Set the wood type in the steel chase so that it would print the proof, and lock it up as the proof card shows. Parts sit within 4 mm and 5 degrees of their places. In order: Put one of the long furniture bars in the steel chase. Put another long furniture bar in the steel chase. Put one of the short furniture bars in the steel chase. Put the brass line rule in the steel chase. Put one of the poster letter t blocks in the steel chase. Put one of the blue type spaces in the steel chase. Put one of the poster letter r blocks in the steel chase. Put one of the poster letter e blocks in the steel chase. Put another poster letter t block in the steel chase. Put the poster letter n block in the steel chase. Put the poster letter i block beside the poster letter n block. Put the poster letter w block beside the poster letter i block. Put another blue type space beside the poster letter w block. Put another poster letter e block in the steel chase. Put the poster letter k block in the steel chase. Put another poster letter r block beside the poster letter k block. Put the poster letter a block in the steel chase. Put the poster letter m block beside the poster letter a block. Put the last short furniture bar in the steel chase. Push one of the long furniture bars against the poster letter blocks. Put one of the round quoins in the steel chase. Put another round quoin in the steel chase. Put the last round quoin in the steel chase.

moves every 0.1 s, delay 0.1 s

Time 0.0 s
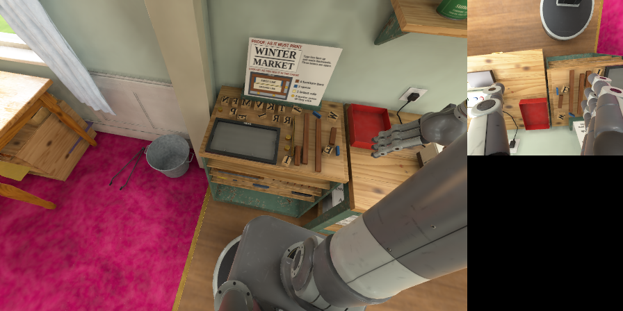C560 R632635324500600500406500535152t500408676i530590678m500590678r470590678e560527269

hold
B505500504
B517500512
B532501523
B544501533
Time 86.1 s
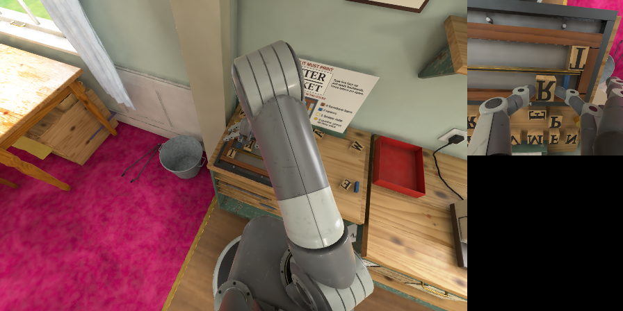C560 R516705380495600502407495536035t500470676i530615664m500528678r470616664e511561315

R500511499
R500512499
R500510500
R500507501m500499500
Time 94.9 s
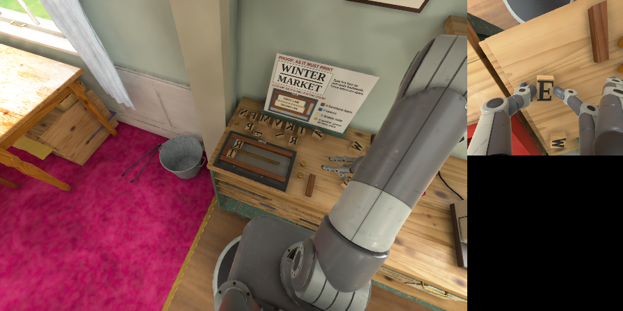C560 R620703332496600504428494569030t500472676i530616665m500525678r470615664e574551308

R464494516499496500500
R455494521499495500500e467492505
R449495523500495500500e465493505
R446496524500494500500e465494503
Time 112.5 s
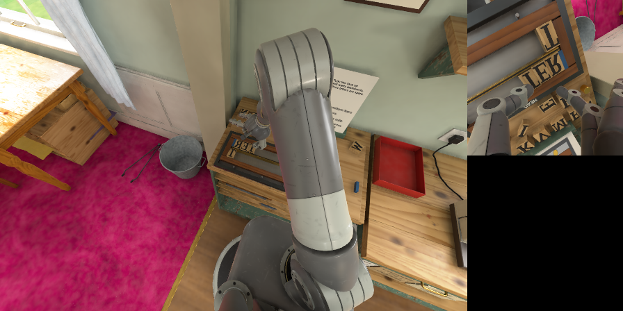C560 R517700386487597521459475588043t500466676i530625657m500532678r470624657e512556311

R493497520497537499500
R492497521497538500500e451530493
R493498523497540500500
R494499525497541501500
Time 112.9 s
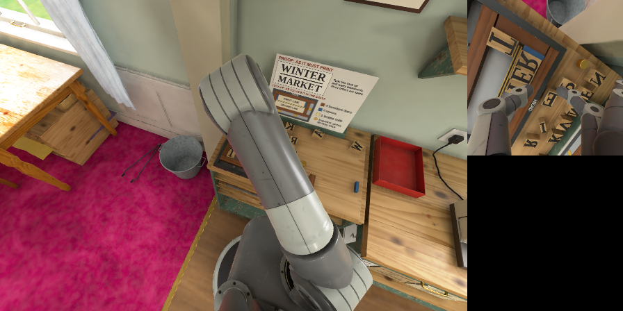C560 R514699395498598520509480598043t500466676i530625657m500533678r470624657e491569309

R495500527498541502500
R495500529498542502500
R495500531499544503500e487546514
R495501533499545504500
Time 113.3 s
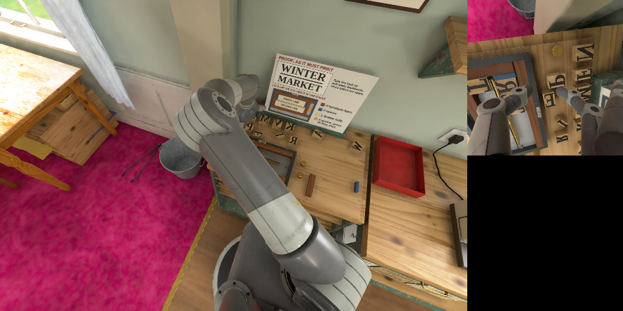C560 R512698409507599514573486566043t500466676i530625657m500533678r470624657e482588313

R497502534500545504500
R499502536501545504500
R499502536501544504500
R499502536502542504500
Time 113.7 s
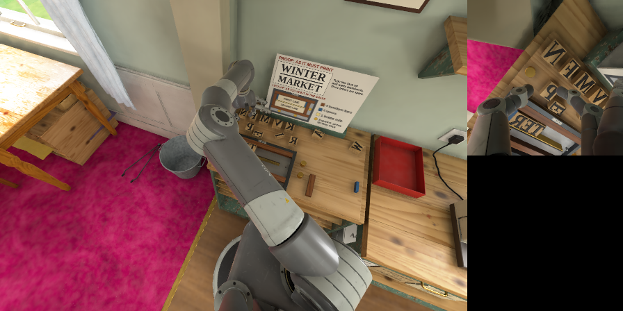C560 R510699422509599508599490512043t500466676i530625657m500533678r470624657e489606325

R500504531503535504500
R500504524503526503500
R500502514502515502500
hold
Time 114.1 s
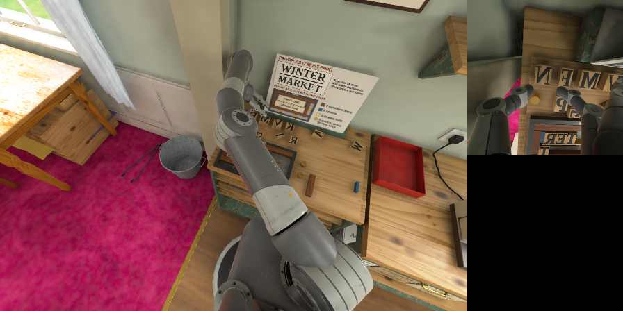C560 R510701434509599505592494463043t500466676i530625657m500533678r470624657e501616333

hold
hold
R500509501
R500519501
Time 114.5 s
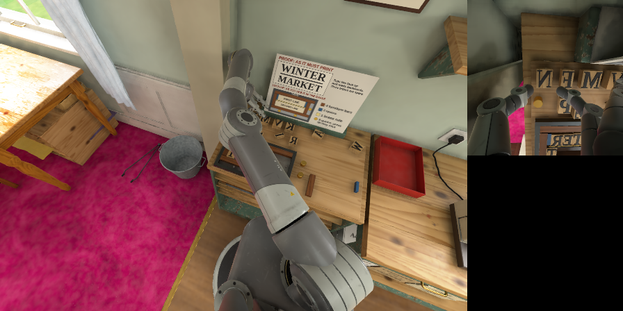C560 R510701434508599506592495462043t500466676i530625657m500533678r470624657e502617333

R500521501
R500517501
R501513500e501511500
R500509500
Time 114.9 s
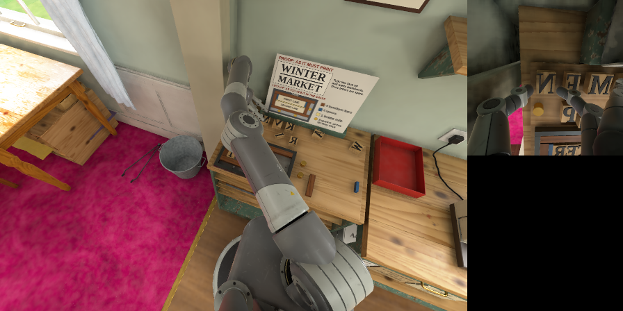C560 R510710435508600506593495462043t500466676i530625657m500533678r470624657e503622334

R499507500
R500503501
R501502500
hold
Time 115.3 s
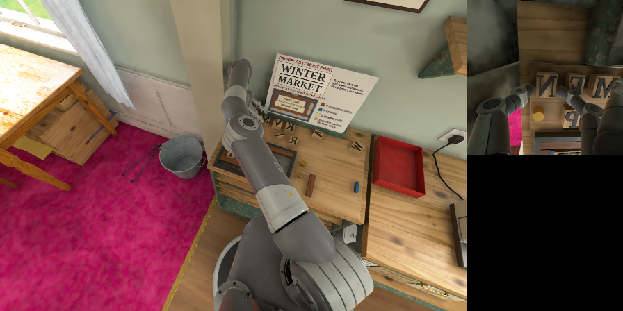C560 R510712435508599506593495462042t500466676i530625657m500532678r470624657e504624334

hold
R501500500t500505500m500496500
Rt500506500m500495500
Rm500495500
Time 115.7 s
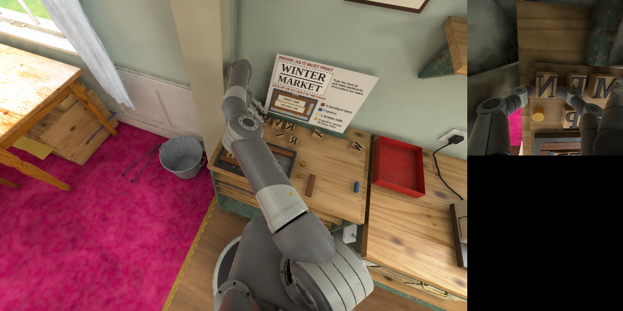C560 R510712435508599506593495462038t500468676i530625657m500530678r470624657e504624334

Rt500501500m500499500
Rt500502499i500498501m500497499r500498502
Ri500497503r500495504
Rt500503499i500497503m500495499
Ri500494505
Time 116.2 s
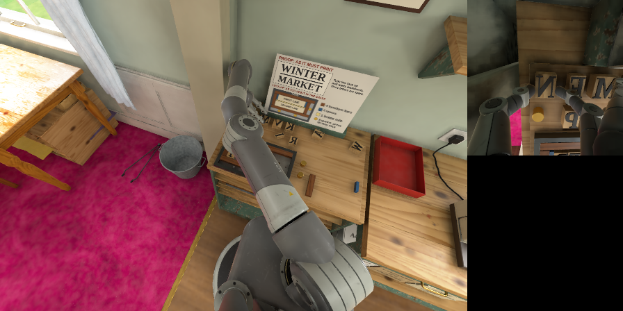C560 R510712435508599506593495462037t500469676i530622659m500529678r470621660e504624334

Ri500497503r500496503
hold
R500497500
R500493500
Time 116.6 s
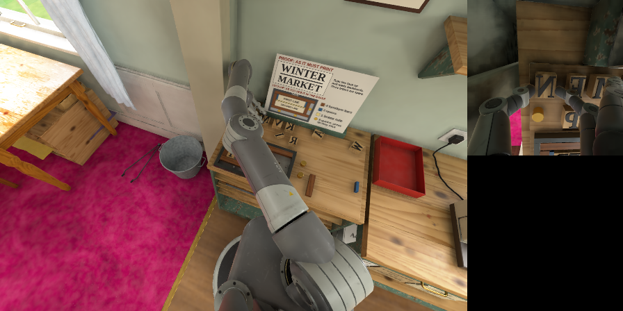C560 R510712435508599506593495462036t500469676i530617664m500529678r470617663e504623334

R500488500
R500485500
R500485499
R501485498
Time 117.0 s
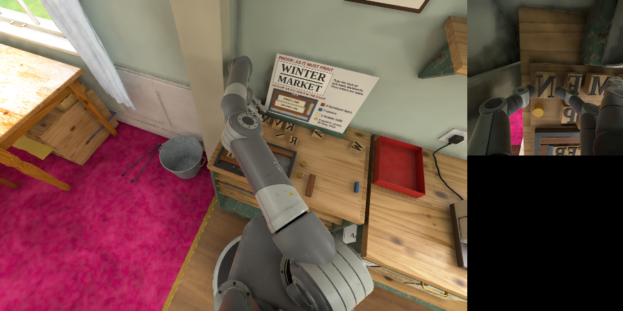C560 R510707435508599506593495463036t500469676i530618663m500529678r470616664e502620333

R504487490
R507490480
R510492471
R513493465
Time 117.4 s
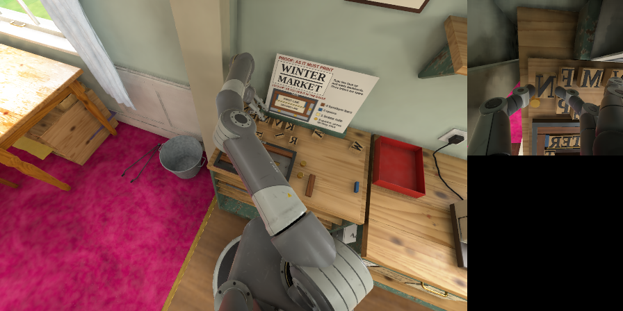C560 R512702429508600506593495463036t500469676i530618663m500529678r470616664e492611327

R516494459e470478476
R518495453e471478473
R519496449e474477472
R520498448
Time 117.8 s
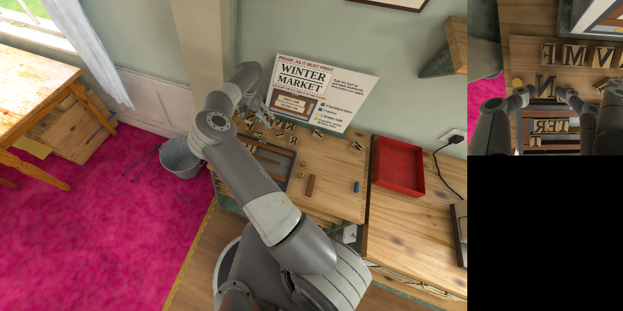C560 R520699407507599507593496463036t500469676i530618663m500529678r470616664e479600315

R520500448
R520501449
R520502450
R519504452e490487482
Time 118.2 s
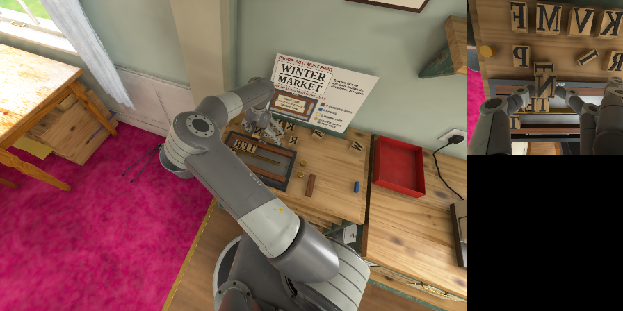C560 R529699384508599507593496463036t500469676i530618663m500529678r470616664e473590305

R516506458
R512507468499501499500
R508506481
hold
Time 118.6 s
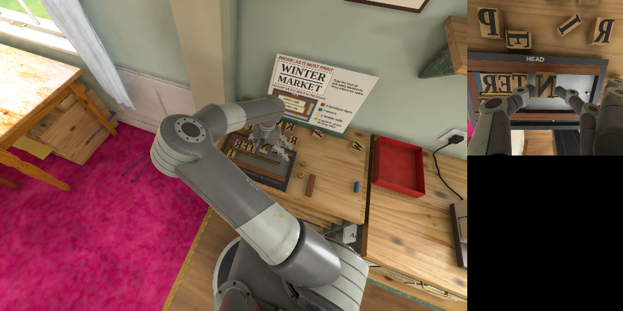C560 R534702370508599507592495462036t500469676i530618663m500529678r470616664e471587301

R501500499
hold
hold
R500504500500499500500
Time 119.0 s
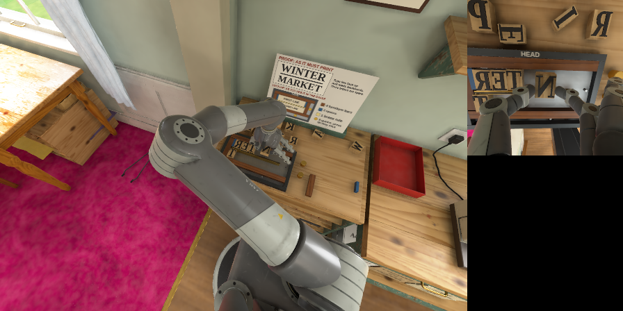C560 R535702370508599506592495462036t500469676i530618663m500529678r470616664e471587300

R501508500500498500500
R501509499
R500510499
R499511499
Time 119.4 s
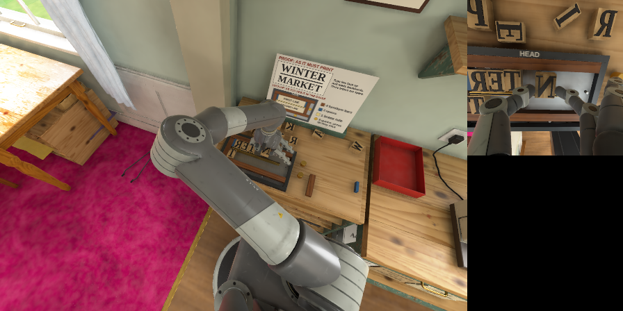C560 R535706369508599506593495464036t500469676i530618663m500529678r470616664e471589302

R500512500
R500510500
R500507500m500497499
Rt500501500i500501500m500499500
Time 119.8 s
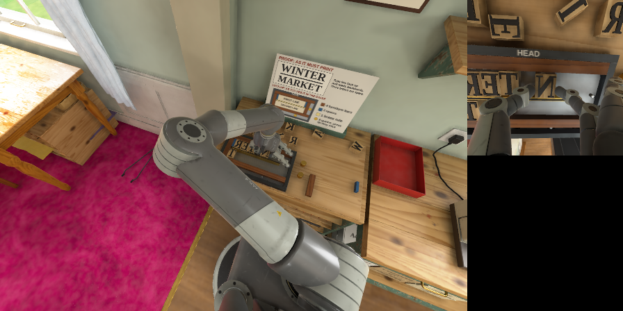C560 R535711369508599506593495464036t500469676i530618663m500529678r470616664e471592303

Rt500499500i500501500m500501500
Rt500497500m500502500
Rt500496500m500503500
Rt500495500i500499501m500504500
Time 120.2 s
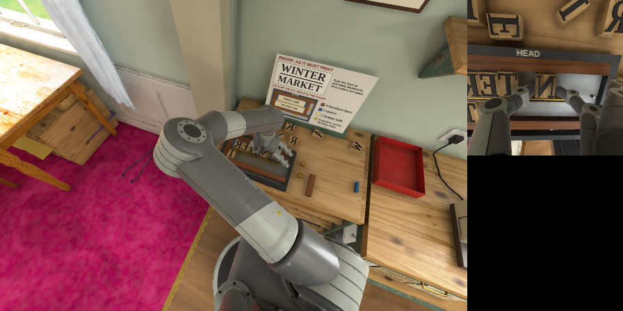C560 R535711369508599506593495463041t500467676i530618663m500531678r470616664e471592303

Rt500497500i500501499r500502498
Ri500504496r500505496
R501499500499500501500i500505495r500507495
R501494500497500507500i500505496
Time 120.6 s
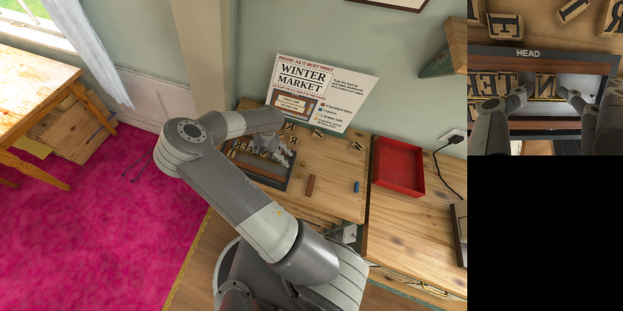C560 R535711369508600506593495463046t500464676i530617663m500534679r470621660e472591304

R502488502494500513500t500497500i500508493m500503500r500503497
R504490506492500515500r500501499
R505496510493500515500i500505496r500501499
R501501507496500510500t500496500i500503497m500503500r500502499
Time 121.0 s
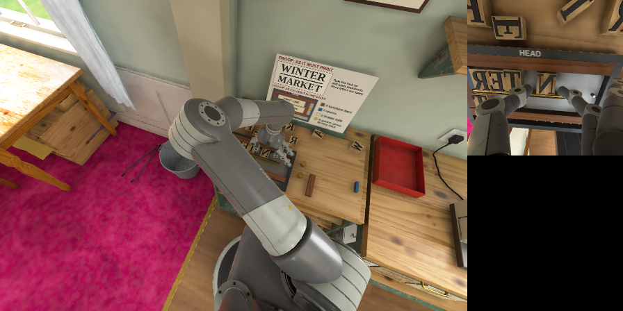C560 R535707371490599497593508463051t500462676i530622659m500536679r470623658e486584315

R498503503
R493502502e496506500
R490500504
R489500505
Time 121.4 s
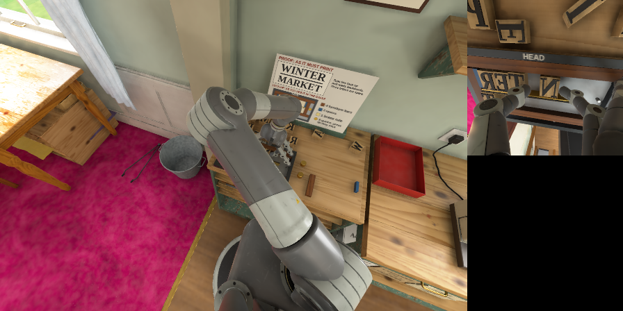C560 R534708373484599495592513463056t500459676i530625657m500539679r470623658e487586317

R489500504r500502498
R489500504
R489500504
R492500503
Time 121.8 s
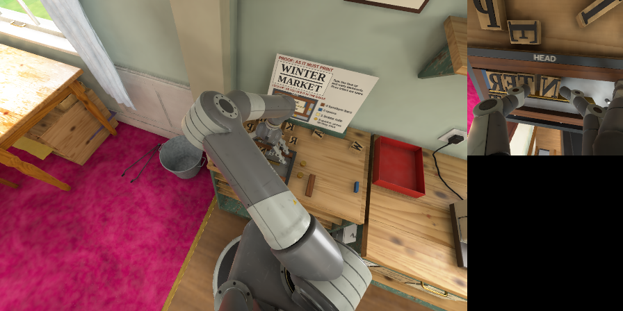C560 R529708375484599495592513463056t500459676i530625657m500539679r470623659e485586315

R495500502
hold
Rm500500499
hold
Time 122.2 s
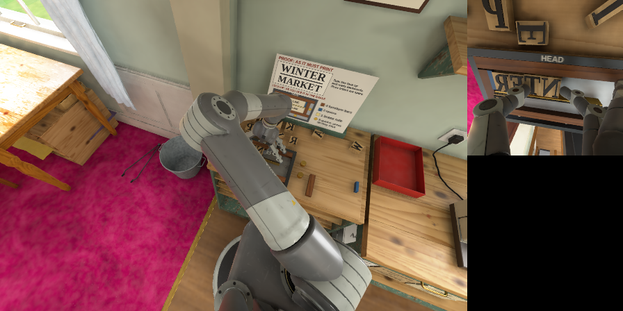C560 R527708376484599495592513463057t500459676i530625657m500539678r470623659e485586315

hold
R501496499
R502492499
R502489499
R503488501499502500500t500505499m500496500r500502498
R510489507500509498500t500513500m500489501
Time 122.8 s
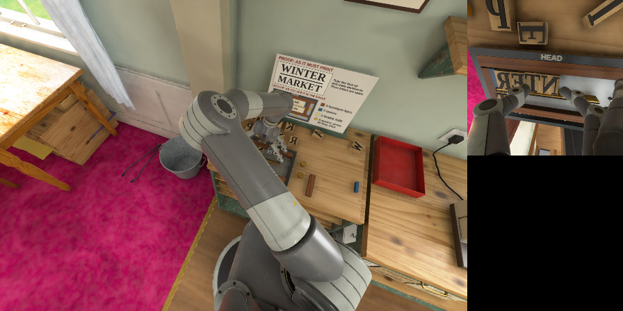C560 R527705375484599495592513463057t500459676i530625657m500539678r470623659e485584314

R519489515500517496500m500489501
R530490524499527494500t500512500m500488500e501520510
R540492532499536492500t500503499i500499501m500496499r500502498
R543496535498539491500t500503499i500495504m500496499r500500499
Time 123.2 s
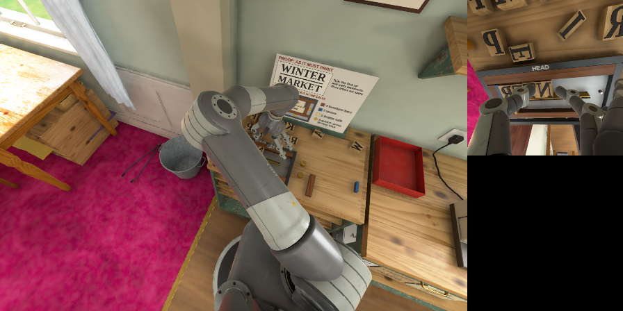C560 R538700384491600498575506435032t500472676i530625657m500527678r470622660e486591318

R542499534497538492500t500501500i500500501r500503497
R534503528497531494500t500502500i500498502m500497500r500502498
R524505520498523496500t500502500i500497503r500502498
R512504510499512498500t500502500i500502498r500505495
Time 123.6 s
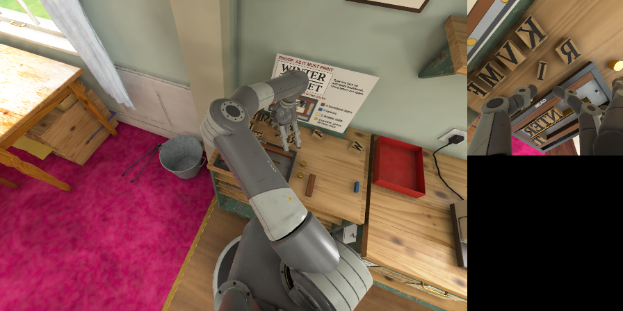C560 R554700397500600495532495405028t500473676i530623658m500524678r470619662e495604328

Ri500500499m500498500r500504496
Rt500499500i500504497m500501500r500507494
Rt500501500i500500501m500498500r500505496
R500501500i500502499m500500501r500505496
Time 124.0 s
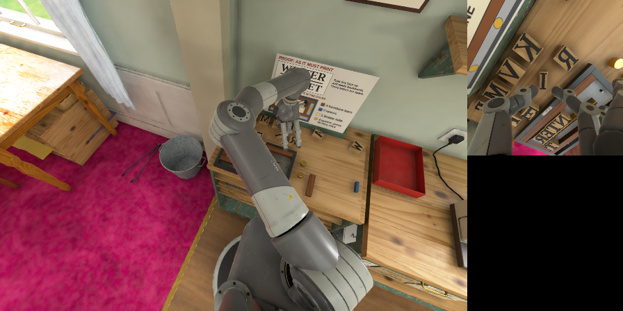C560 R556701399501600494526494404026t500474676i530624657m500523678r470620661e496605329

R500509501t500501500r500503497
R500517501m500501500e498516501
R500520501r500502498e499515501
R500518500r500504496e500511501
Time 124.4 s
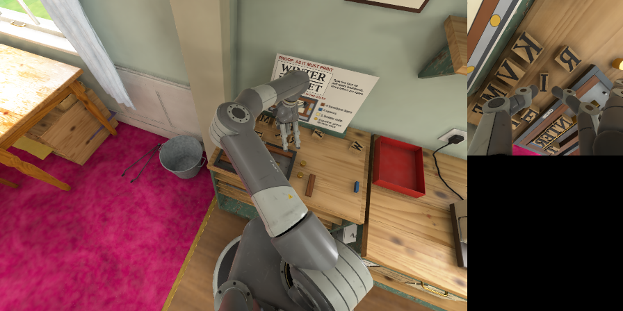C560 R556707399501600494526494404025t500475675i530624657m500523678r470621660e496610329

R501514500e501508501
R500509500t500502500m500497500r500503497
R500506500t500501500i500499501m500497499r500502498
R500503500t500502500i500500499m500497500r500503497
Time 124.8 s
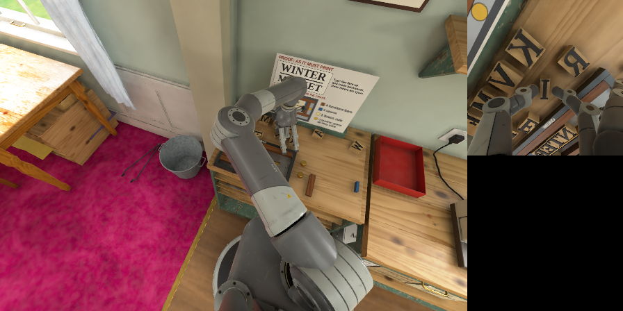C560 R556711399501600494526494404023t500475675i530624657m500522678r470621660e496612330

Ri500499501r500502498
Ri500501499r500504496
Rt500501500i500501499m500498500r500503497
Rt500502500i500503497m500497500r500505496
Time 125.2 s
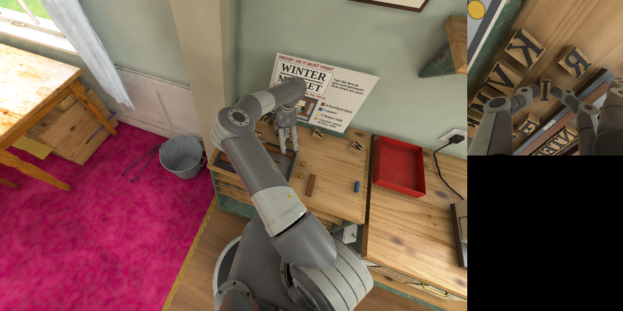C560 R556711399501600495526495404020t500477675i530622659m500520678r470620661e496612330

Rt500504500m500496500
Rm500496500
Rt500499500m500499500
Rt500500499i500501499m500497499r500501499
